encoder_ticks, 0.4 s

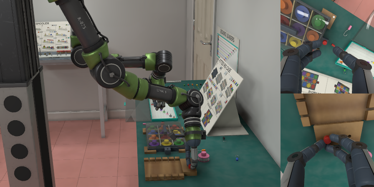R joints -18 17 53 -38 -86 -63, 515 -148 35, 0 0 -100, 1 100 0, 2, tips 0 -12 144, 12 13 147, -12 1 144. L joints -6 -3 94 -37 -107 -69, 417 251 122, 0 0 -100, -36 93 0, 23, tips 0 21 145, 12 -20 147, -12 -20 146. Torso joints 814. Base. Camera 302 -1356 721, 2 95 -32, 100 -3 -3
1840,2244,2653,1619,1066,1328,2,0,-12,144,12,13,147,-12,1,144,1984,2016,3112,1627,827,1259,23,0,21,145,12,-20,147,-12,-20,146,814,0,0,2048

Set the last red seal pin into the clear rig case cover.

1837,2219,2758,1651,975,1337,0,0,-4,141,12,2,143,-12,0,144,1984,2016,3113,1627,827,1259,23,0,20,145,12,-19,147,-12,-20,146,814,0,0,2048
